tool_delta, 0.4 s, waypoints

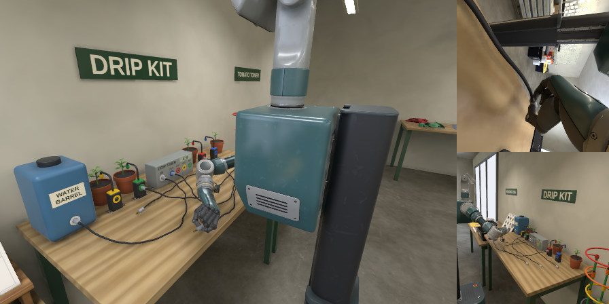R -92 482 609, -47 69 -55, 76 0 -65, 2, tips 18 34 106, 18 60 108, 7 43 67, -10 40 59, -21 39 54. Base. Camera 513, 0 31 95, 100 -2 0

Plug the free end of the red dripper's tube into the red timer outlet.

R509431442524494522498t500509495i502490495m500501496r499502496l500501497 B500500500
